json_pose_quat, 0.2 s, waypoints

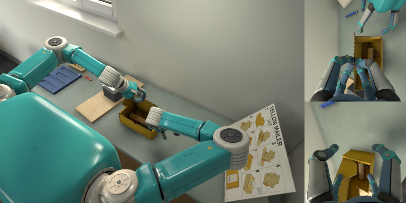R 453 -161 954, 50 9 -86, -59 76 -27, 101, tips 0 -58 123, 58 0 123, 0 56 124, -56 0 123. L 469 -21 1051, 51 -37 -78, -74 -66 -16, 4, tips 0 6 123, 11 0 121, 0 -11 122, -5 0 124. Base. Camera -54 -404 1699, 59 36 -72, 55 -83 3
{"right": {"position": [0.453, -0.161, 0.954], "rotation": [0.260, -0.342, 0.902, -0.051], "gripper": 0.101, "thumb": [0.000, -0.058, 0.123], "index": [0.058, 0.000, 0.123], "middle": [0.000, 0.056, 0.124], "ring": [-0.056, 0.000, 0.123]}, "left": {"position": [0.469, -0.021, 1.051], "rotation": [0.062, 0.849, -0.410, 0.328], "gripper": 0.004, "thumb": [0.000, 0.006, 0.123], "index": [0.011, 0.000, 0.121], "middle": [0.000, -0.011, 0.122], "ring": [-0.005, 0.000, 0.124]}, "base": [0.000, 0.000, 0.000]}

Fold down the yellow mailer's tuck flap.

{"right": {"position": [0.475, -0.178, 0.938], "rotation": [0.165, -0.366, 0.914, 0.061], "gripper": 0.106, "thumb": [0.000, -0.060, 0.123], "index": [0.060, 0.000, 0.123], "middle": [0.000, 0.059, 0.123], "ring": [-0.059, 0.000, 0.123]}, "left": {"position": [0.469, -0.020, 1.050], "gripper": 0.000, "thumb": [0.000, -0.004, 0.117], "index": [0.002, 0.000, 0.116], "middle": [0.000, 0.000, 0.116], "ring": [0.012, 0.000, 0.113]}}
